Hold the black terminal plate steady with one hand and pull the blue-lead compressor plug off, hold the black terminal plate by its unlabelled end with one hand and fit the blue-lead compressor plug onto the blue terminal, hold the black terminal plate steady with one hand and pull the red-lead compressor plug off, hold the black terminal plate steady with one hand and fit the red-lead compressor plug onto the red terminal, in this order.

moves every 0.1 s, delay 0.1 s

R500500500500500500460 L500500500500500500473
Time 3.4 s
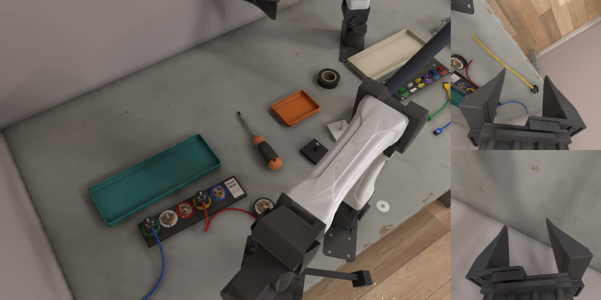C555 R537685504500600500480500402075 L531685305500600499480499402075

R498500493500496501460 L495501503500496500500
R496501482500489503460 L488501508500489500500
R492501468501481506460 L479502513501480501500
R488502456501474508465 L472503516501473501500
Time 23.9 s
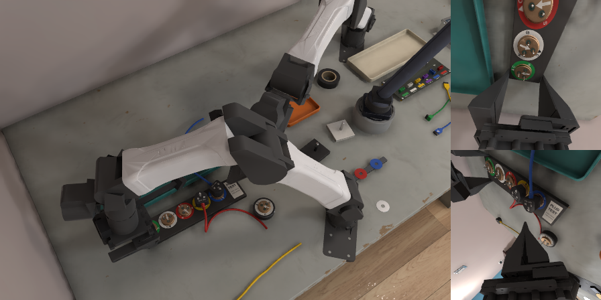C555 R502695370471574439536568564000 L459714347493599493554497416060

R490505503504493498500
R493507502503495499500
R496508501503496499500
R498507501
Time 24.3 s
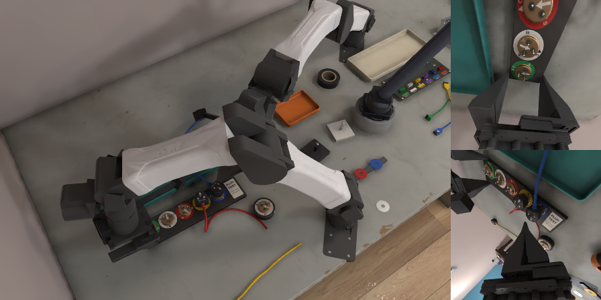C555 R498696371477577441532564570000 L459714347493599493554497416060

hold
hold
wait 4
R501506499
R501511497
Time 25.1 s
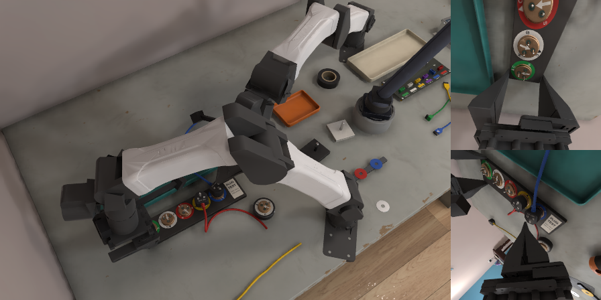C555 R497697371478578441531563571000 L459714347493599493554497416060

R501514498501499498500
R503516501502499497500
R510522508506500494500
R515532516510500491500
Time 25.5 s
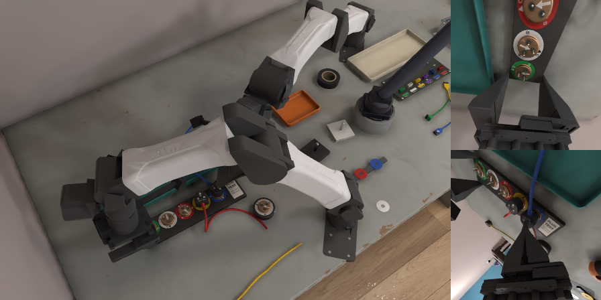C555 R498701371480579442532562572000 L459714347493599493554497416060

R521544526515501486500
R530557537520501481500
R541569550527503476500
R550578559532503471500
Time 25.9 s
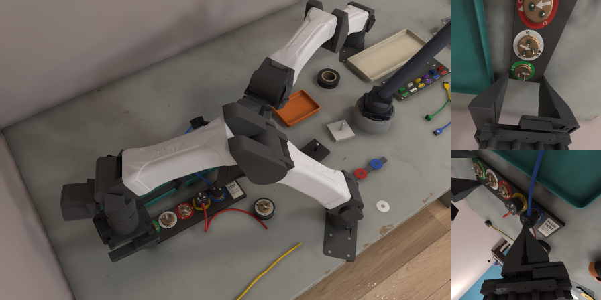C555 R499704371481580443532559574000 L459714347493599493554497416060

R545570545525501474500
R543561530518498477500
R549563541522500474500
R555569556528502470500
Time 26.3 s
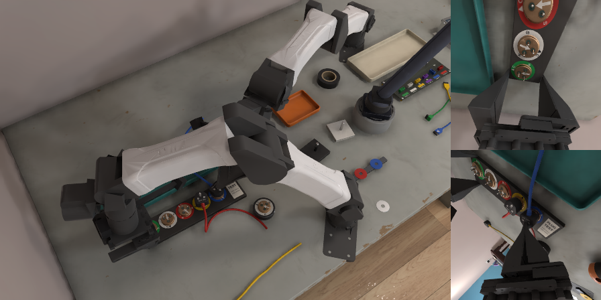C555 R500707371482581444532558575000 L459714347493599493554497416060

R539562551525504476500
R523555546522506483500
R529561558528507480500
R541567567533507475500
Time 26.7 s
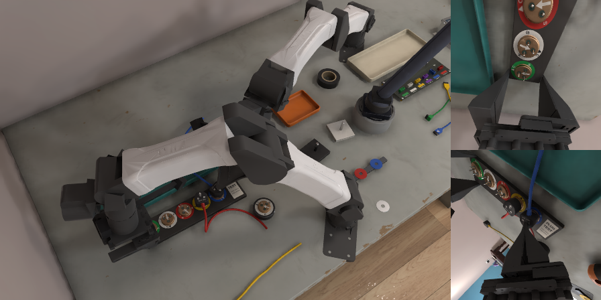C555 R498707372481581445532558575000 L459714347493599493554497416060

R541561555527504476500
R538555541521502478500
R540560542522502477500
R542560546524503475500
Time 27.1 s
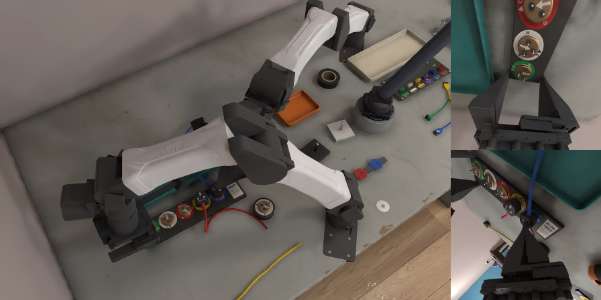C555 R499707372481581445532558575000 L459714347493599493554497416060

R542561548525503475500
hold
hold
R546565556528504473500
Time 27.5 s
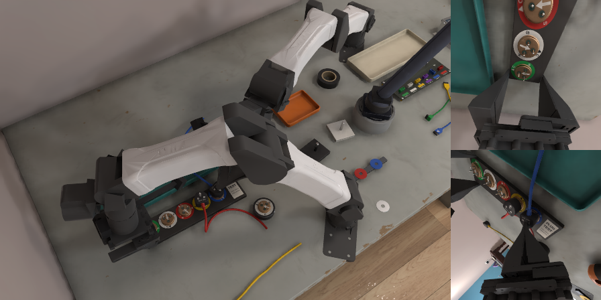C555 R499707372481582445532558575000 L459714347493599493554497416060

R550567558529504472500
R545559542522501475500
R540554529516499477500
R548560540521500473500
R553566553527502470500
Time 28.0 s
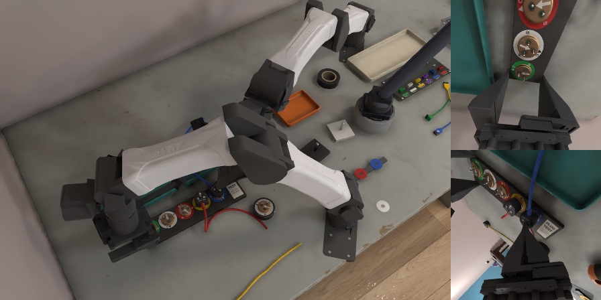C555 R500707371482581444532558575000 L459714347493599493554497416060

R538561549524504477500
R523555544521506483500
R529561556527507480500
R540567564532507475500
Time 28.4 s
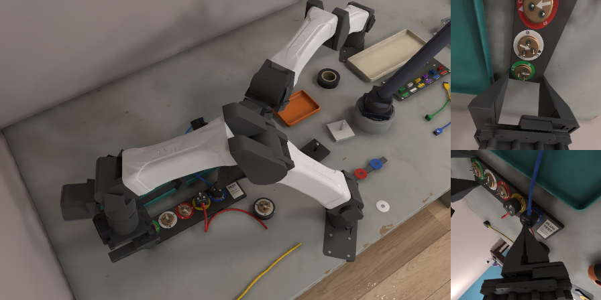C555 R498707372480581445532558575000 L459714347493599493554497416060

R539562552526504476500
R535556538520502478500
R537557539521502478500
R540559544523502476500
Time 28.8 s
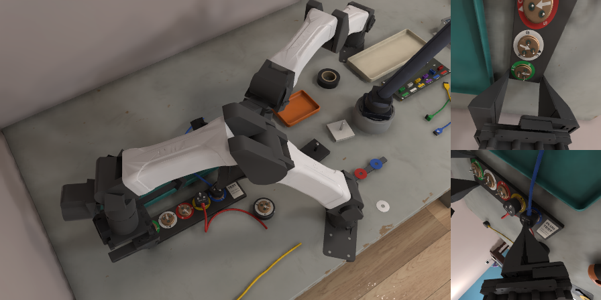C555 R499707372481582445533558575000 L459714347493599493554497416060

R540560546
hold
hold
hold
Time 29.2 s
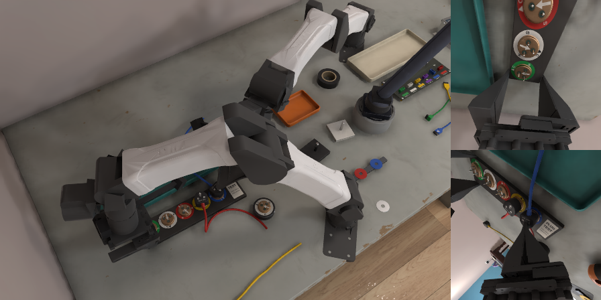C555 R498706372481581444532559574000 L459714347493599493554497416060

R533546538519503480500
R526531531515502484500
R520524525512502487500
R515517519509501490500
R512510514506501492500 L499504500
R508504509503501495500 L499502500500500500512
R506501506502501496500 L499502500
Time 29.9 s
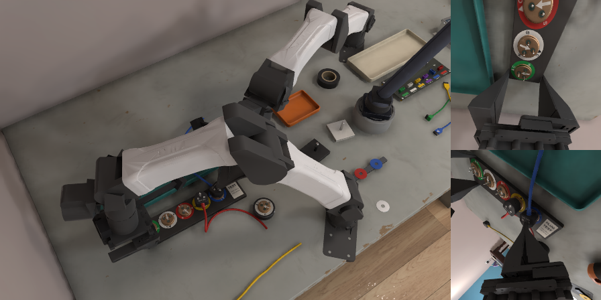C555 R498703371480579443532561573000 L459714347493599493554497416060

R504498503501501498500
R501493499499500500500
R498490497497500501500
R498490496
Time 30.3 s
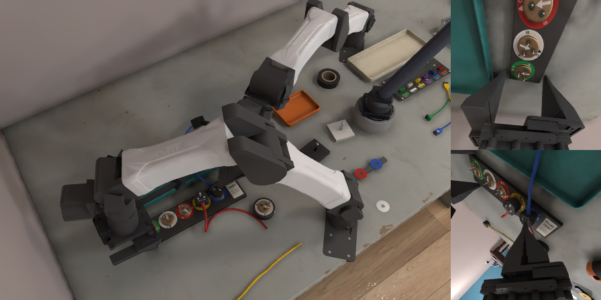C555 R498701371479579443532561573000 L459714347493599493554498416072

hold
hold
hold
hold
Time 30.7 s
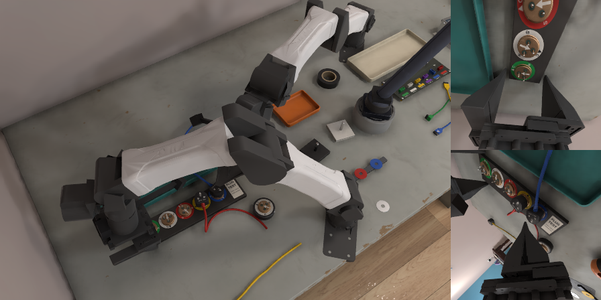C555 R497698370478577441531563571000 L459714347493599493554498416072

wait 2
R505502503501504499500 L499489500
R508502505502508498500 L501476500500501500500
R511500508503512498500 L506467503500509499500
R513498507503514498500 L511466507500520498500
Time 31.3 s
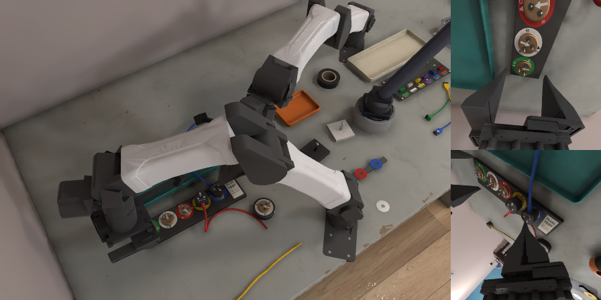C555 R500700372475580445538560570000 L460707347493600493550497414072

R514501507504513497500 L516476511500530498500
R512505506504511497500 L520487514500536498500
R508507504503507498500 L522495514500539497500
R504510502503503498500 L521497514500539497500
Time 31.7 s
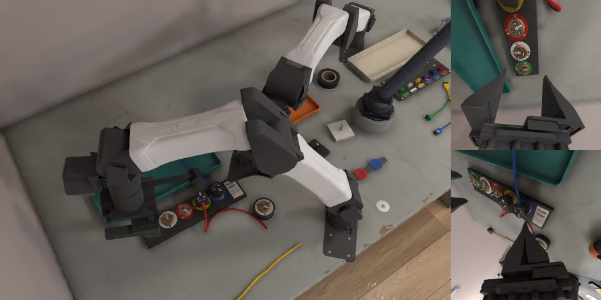C555 R504700374471582452549556566000 L467701351494600495510496401072

R502509501 L521498514500539497500
L522498514500540497500
L522499513500540498500
L522499514500539498470
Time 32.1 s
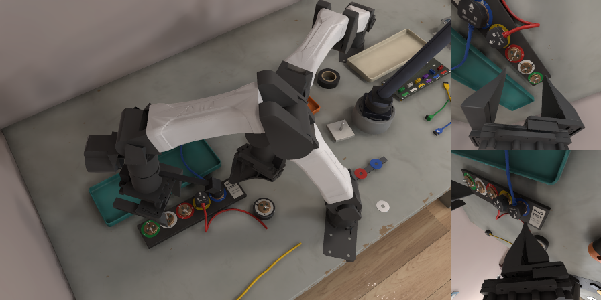C555 R504702374471583453550555567000 L475700356497600497460496408072

L522499514499539498500
L522499514499539497500
L522498514500540497500
L521499514500538497500
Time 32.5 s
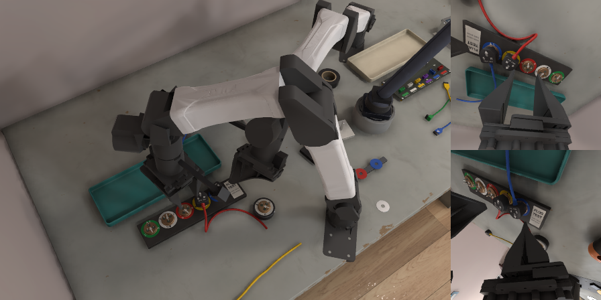C555 R504702374471583453550555567000 L483700362499600497421498439042

L517503511500531498500
L511508507500522499500
L506507504500512500500
L502503502500505500500
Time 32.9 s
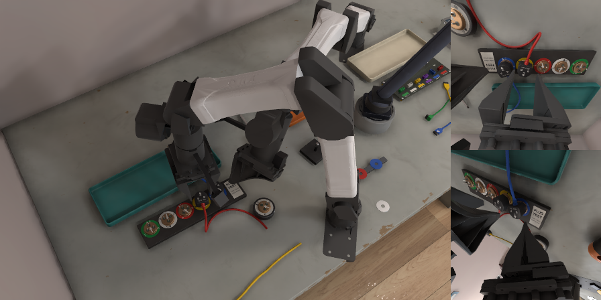C555 R504702374471583453550555567000 L488702365501600497406500466042

hold
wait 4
R499506501 L499503498500501501500
R498510500 L498507497499502502494
R499513500 L499513498
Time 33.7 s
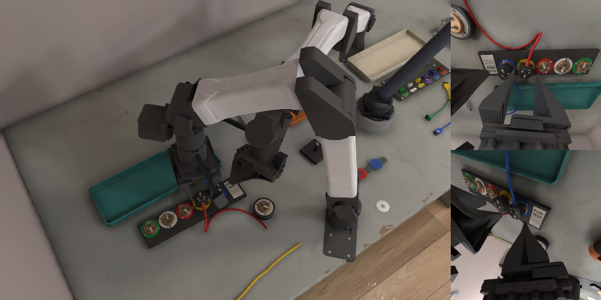C555 R504703373471584453550555567000 L488703364500600497405499468036

R500513501 L499516498
R500509501501500500500 L499515498
R499502500 L499512498
hold
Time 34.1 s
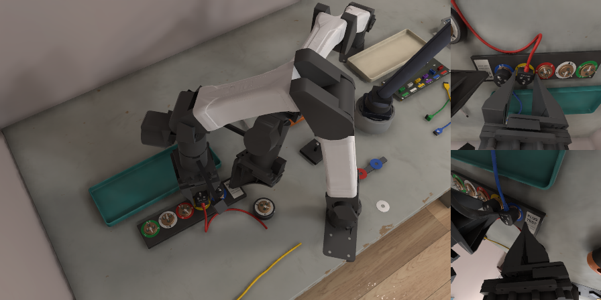C555 R504707374472584454550554568000 L488708364499600497405498468036

L500503499
hold
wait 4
R499505501501501499500 L500500501500499500500
R499509502 L501500502
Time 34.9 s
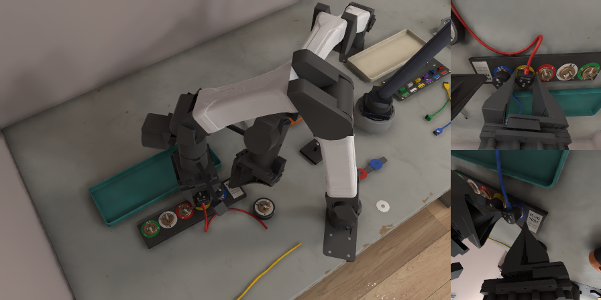C555 R504707373472584454550554568000 L488709364499600497405498468036

R501511503502501498500
R503514504503501497500 L500500501500499500464
R507517507504501495500
R512523512506501493500
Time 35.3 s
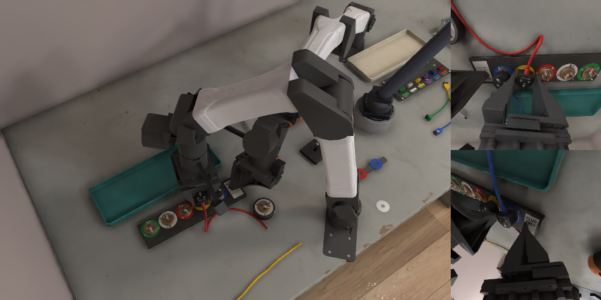C555 R504709374473585455551552568000 L489709364499600497405498468030

R517531517509500490500
R521538523512501487500
R527544528515501484500
R531548532516501482500
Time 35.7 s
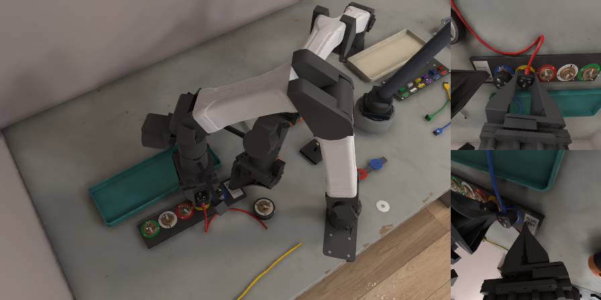C555 R505711374474586456552551569000 L489709364499600497405498468030

R531548533516501482500
R531546532516501482500
hold
R530544532
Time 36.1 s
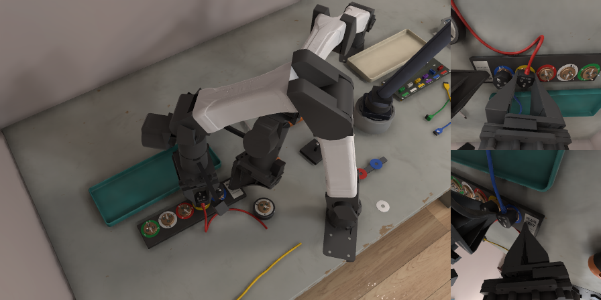C555 R506712374474586456552550569000 L489709364499600497405498468030

hold
hold
L497497498496498508500
L496494496494497511500
L501493496499497496500
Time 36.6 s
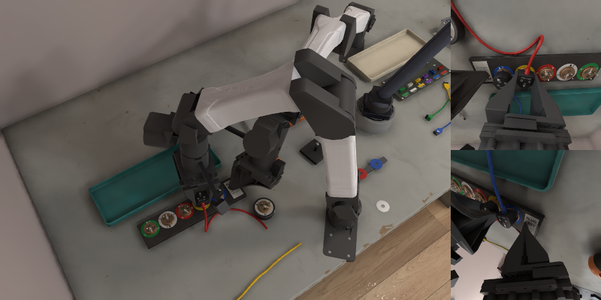C555 R505712375474586457552550569000 L489709364494600494406492467030

L505493497504496481500
L500493498499498497500
L494493497493499519500
L499494496497498507500
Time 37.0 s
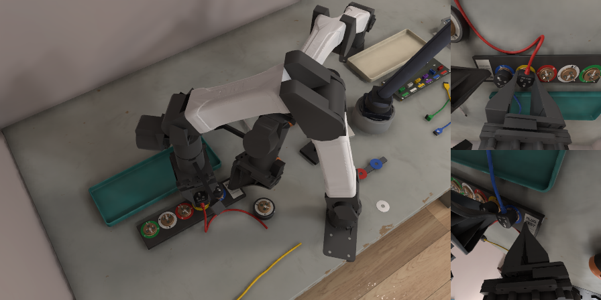C555 R505712375474586456552551569000 L489708364497600494406495466030

L505494497503498485500
L501494498500499495500
L495494497493500517500
L499494496496499507500
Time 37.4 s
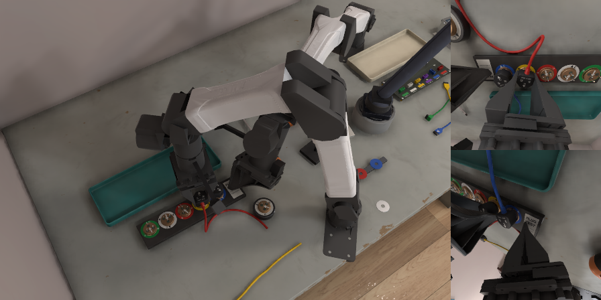C555 R505712375473586457552551569000 L489708364497600495406495466030

L505494497503498485500
L501495499500499495500
L495495498494500517500
L498495497497499507500
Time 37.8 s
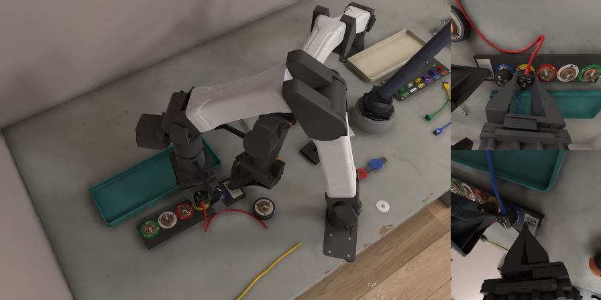C555 R505712375473586457552551569000 L489707364496600494406495466030

L504493497503498485500
L501493498500499494500
L496494498494500516500
L499498498497500509500
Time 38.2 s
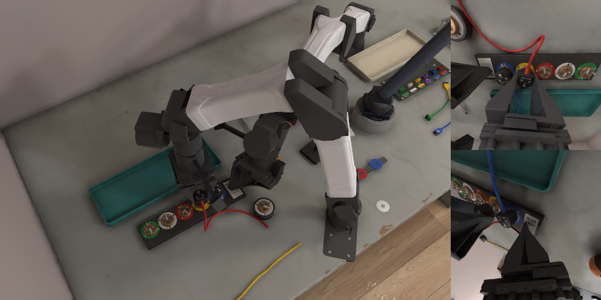C555 R505712375473586457552551569000 L488706363496600493406494466030

L504499500504499489500
L505499502505499487500
L502499501501500499500
L499499500498500505500
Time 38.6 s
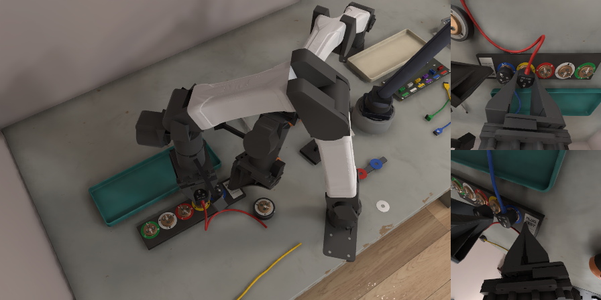C555 R505712375473586457552551569000 L489705364502600496406501465030

hold
hold
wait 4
R530541530515501482500 L497497497500493501500
R528538527514501483500 L493495495500486501500
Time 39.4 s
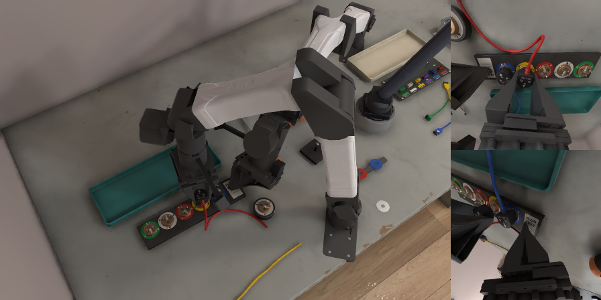C555 R505712374473586457552551569000 L489705364499600495407498465030

R525534525512501485500 L489494494501479501500
R522531522510501487500 L488494492501474500500
R519528519509501488500 L486497492501471500500
R516525517508500489500 L486501492501471500500
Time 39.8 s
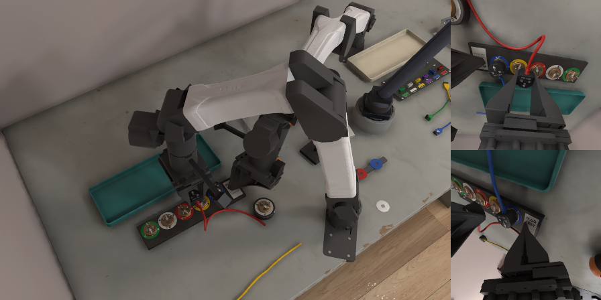C555 R505711374472585456551552568000 L484703361499600496420497440030

R515524516508500490500 L488504494501475501500
R515524515508500491500 L491504496500481501500
R515524515 L495503497500489500500
hold
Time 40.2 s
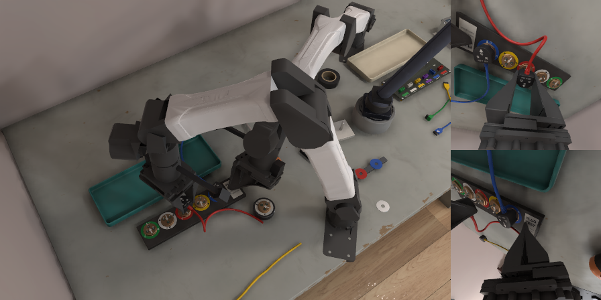C555 R504710374472585455551553568000 L480704359499600496441497420030

hold
hold
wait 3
L501502500500499499500
L501504500500498499500
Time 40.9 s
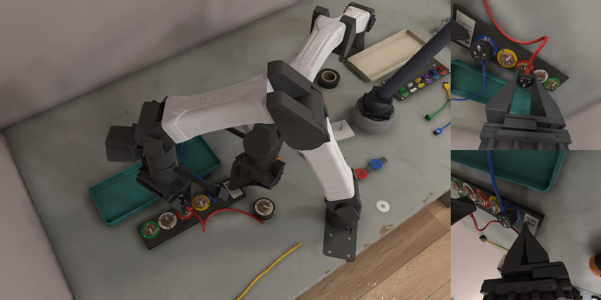C555 R504710374472585455551552568000 L480704359500600496442497419030

L501505500
L501506501
L501505501
L500505500
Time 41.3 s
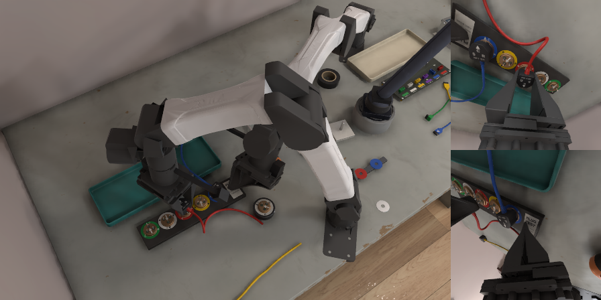C555 R504710374472585455551552568000 L480706359500600496443497418030

L500505500500499500500
L500506500
L500507500
L500507500
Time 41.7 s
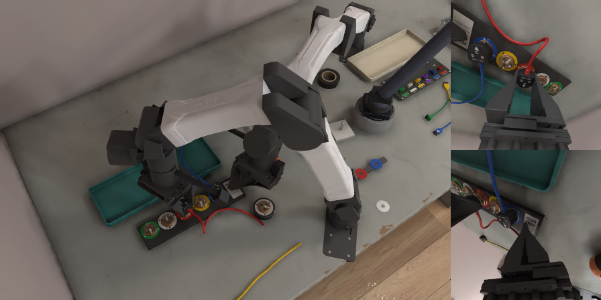C555 R504710374472585455551552568000 L480707359500600496443497418030

L500506500
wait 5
L498510501501500500500
L497514503
L497516505500500501500
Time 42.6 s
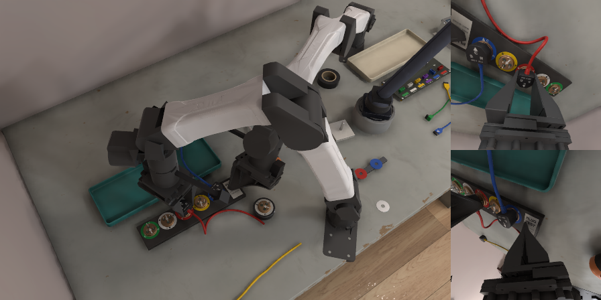C555 R504710374472585455551552568000 L480708359500600497443497418030

L497517505500500502500
L494518504504500501500
L491516503508500499500
L492515504506499500500
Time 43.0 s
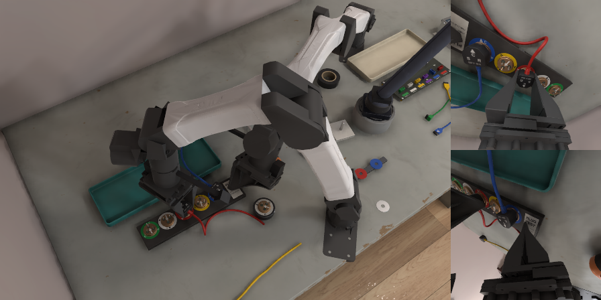C555 R504710374472585455551552568000 L480710359500600496443497418030

L494514506501500503500
L493514506501500504500
L491513505
L491512504
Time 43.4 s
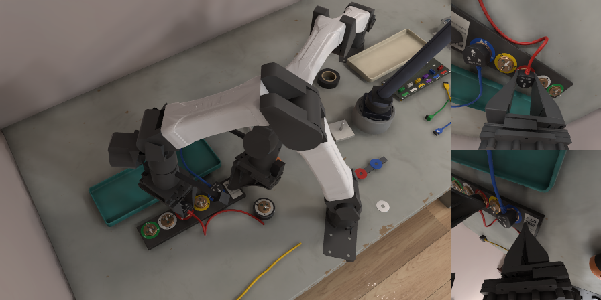C555 R504710374472585455551552568000 L481710359501600496442497418030

L492510504503499502500
L495508502502499501500
L497504501501499501500
L499501500500499500500
L500498498499499500500
hold
L500499499
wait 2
L500500499500500500500
L500501499499500500514
hold
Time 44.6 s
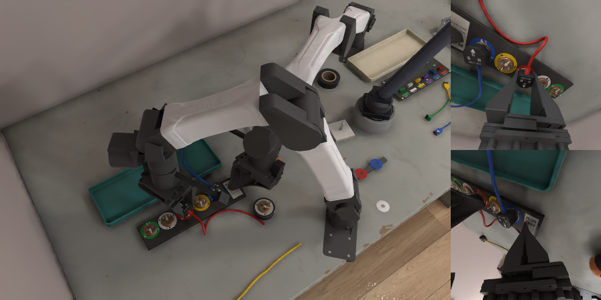C555 R504710374472585455551552568000 L480709359500600496442497418034

hold
L500501500500500500500
R514523515507500491500
R510514511505500493500
R507504507503500496500 L500500499
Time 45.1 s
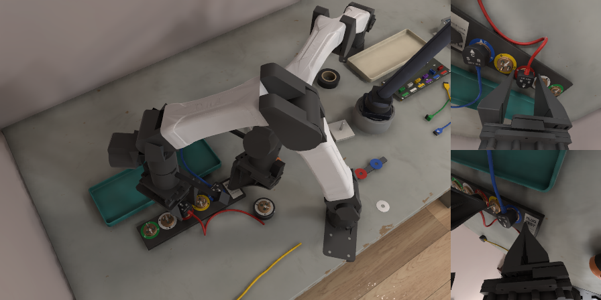C555 R504710374472585455551553568000 L480709358500600495442496418044

R505499505502500497500 L500496500
R503495504501500498500 L500490500
R501490502499500499500 L500482500
R501485501498500500540 L500476501500500501516
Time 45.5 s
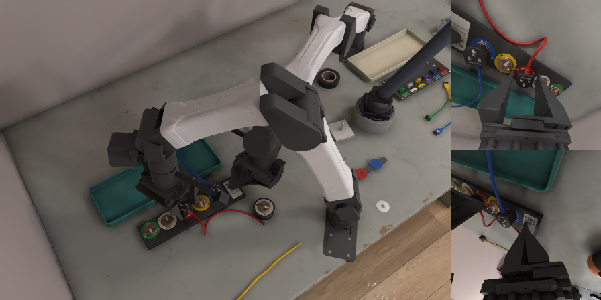C555 R504708374472585455551553568000 L480707358501600495442497418044

R506481507499500500540 L500473501
R512479513501500499540 L501472501
R516478518502500498524 L501471501
R517478518503500498500 L501472501
